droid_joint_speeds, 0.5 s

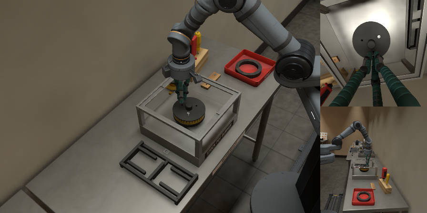R joints -2 25 41 106 -10 38 -24, 560 -146 158, 1 0 -100, 17 99 0, 10. Torso joints 859. Base. Camera 609 791 1087, 3 -69 -72, -100 3 -7

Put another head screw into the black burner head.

[0.00, 0.00, 0.05, -0.01, 0.01, -0.04, 0.01, 1.00, 0.000, 0.000, 0.000, 0.000]
